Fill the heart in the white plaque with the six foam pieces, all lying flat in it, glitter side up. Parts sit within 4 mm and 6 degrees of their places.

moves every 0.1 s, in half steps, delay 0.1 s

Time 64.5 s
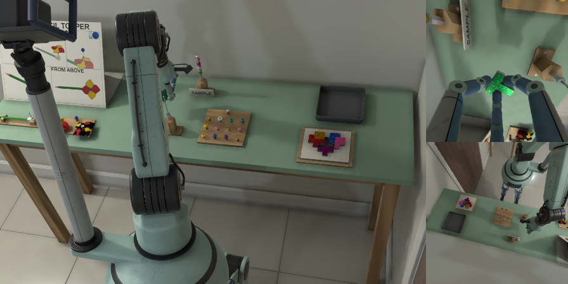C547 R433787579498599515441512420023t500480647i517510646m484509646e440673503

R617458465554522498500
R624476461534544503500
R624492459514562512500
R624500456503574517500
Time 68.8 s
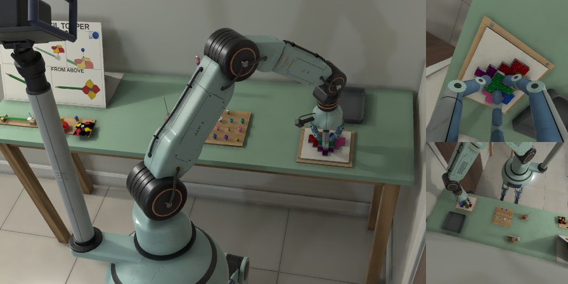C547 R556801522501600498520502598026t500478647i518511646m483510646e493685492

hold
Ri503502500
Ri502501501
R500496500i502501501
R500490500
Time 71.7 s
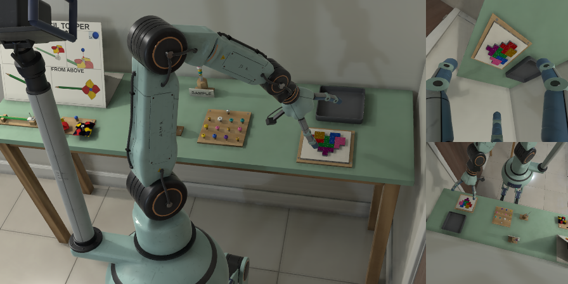C547 R545769515546586520511472595142t500418647i571541647m429541647e456659472

hold
hold
hold
hold
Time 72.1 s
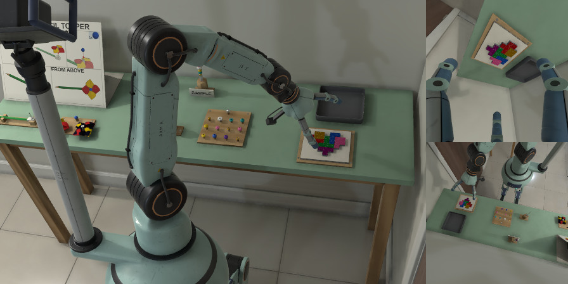C547 R545769515546587520511472595142t500418647i571541647m429541647e457659472

done
